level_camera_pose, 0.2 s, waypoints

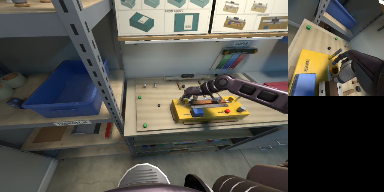R 247 437 341, 1 100 0, -86 0 51, 14, tips 6 22 105, 21 60 106, 5 37 58, -8 34 52, -18 35 47. Base. Camera 543, 0 75 66, 100 0 0
R562609335501600500414500551014t500500500i500500500m500500500r500500500l500500500 B500500500

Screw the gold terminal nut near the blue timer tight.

R562609335501600500414500551003t494508499i507492499m500500499
